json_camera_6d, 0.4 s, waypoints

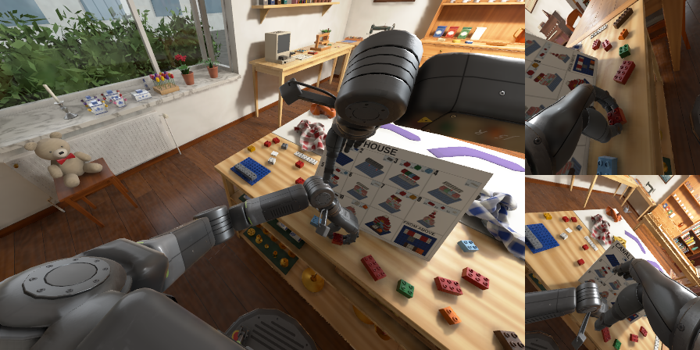R 158 -32 400, 2 71 70, 42 -64 64, 96, tips 15 -12 123, 21 106 124, 4 106 125, -13 107 122, -28 104 102. L 255 211 590, 2 71 70, -97 -16 19, 25, tips 15 -26 124, 24 -66 125, 7 -67 125, -10 -40 62, -21 -40 56. Base. Head 25 42. Camera 593, -2 -71 -70
{"right": {"position": [0.158, -0.032, 0.400], "rotation": [-0.908, -0.276, 0.313, 0.417, -0.644, 0.641], "gripper": 0.096, "thumb": [0.015, -0.012, 0.123], "index": [0.021, 0.106, 0.124], "middle": [0.004, 0.106, 0.125], "ring": [-0.013, 0.107, 0.122], "little": [-0.028, 0.104, 0.102]}, "left": {"position": [0.255, 0.211, 0.590], "rotation": [-0.244, 0.685, -0.686, -0.969, -0.156, 0.189], "gripper": 0.025, "thumb": [0.015, -0.026, 0.124], "index": [0.024, -0.066, 0.125], "middle": [0.007, -0.067, 0.125], "ring": [-0.010, -0.040, 0.062], "little": [-0.021, -0.040, 0.056]}, "base": [0.000, 0.000, 0.000], "head": [0.431, 0.733]}

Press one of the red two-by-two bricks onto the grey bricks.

{"right": {"position": [0.158, -0.032, 0.400], "rotation": [-0.908, -0.276, 0.314, 0.417, -0.645, 0.641], "gripper": 0.096, "thumb": [0.015, -0.012, 0.123], "index": [0.021, 0.106, 0.124], "middle": [0.004, 0.106, 0.125], "ring": [-0.013, 0.107, 0.122], "little": [-0.028, 0.104, 0.102]}, "left": {"position": [0.229, 0.161, 0.579], "rotation": [-0.159, 0.697, -0.699, -0.987, -0.096, 0.129], "gripper": 0.010, "thumb": [0.019, -0.061, 0.110], "index": [0.022, -0.047, 0.118], "middle": [0.005, -0.050, 0.118], "ring": [-0.010, -0.041, 0.058], "little": [-0.021, -0.040, 0.053]}, "base": [0.000, 0.000, 0.000], "head": [0.431, 0.733]}
